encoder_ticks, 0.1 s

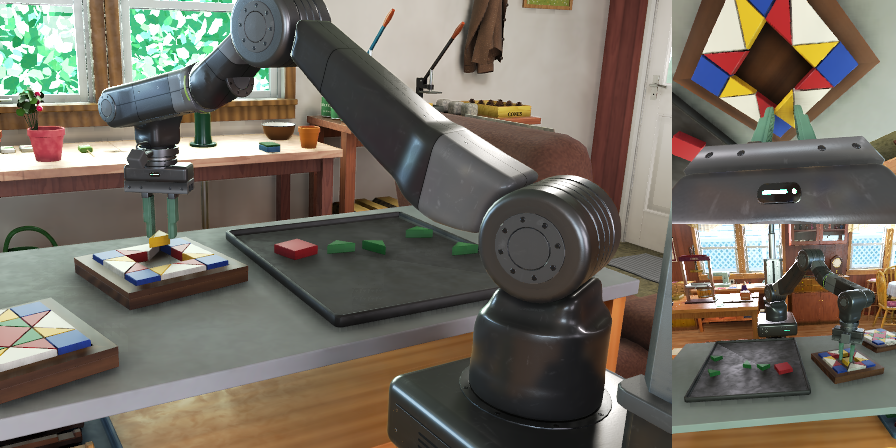R joints -24 68 35 0 77 57, 746 233 931, 0 0 -100, 54 84 0, 28. Torso joints 496. Base. Camera -445 547 1278, 84 -47 -26, -48 -87 2
1776,2821,2444,2049,2928,2693,28,496,0,0,2048

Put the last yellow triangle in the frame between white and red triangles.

1777,2825,2443,2049,2925,2692,23,496,0,0,2048
